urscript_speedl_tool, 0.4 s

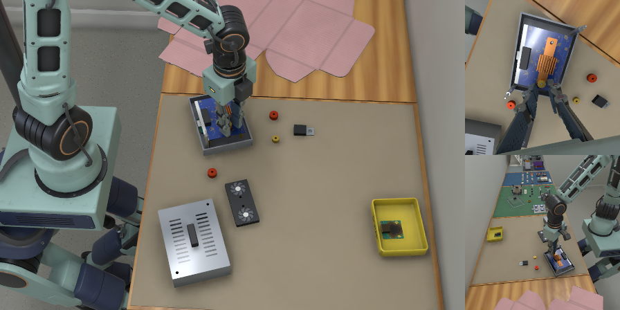R -15 1115 848, 0 100 0, 72 0 69, 22. Base. Camera 1176, -1 82 57, 100 1 0

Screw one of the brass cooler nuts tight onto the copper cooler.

speedl(in_tool([-0.001, 0.003, 0.001, 0.01, -0.01, -0.23]), a=5)
rq_move(228)
set_base([0.000, 0.000, 0.000])
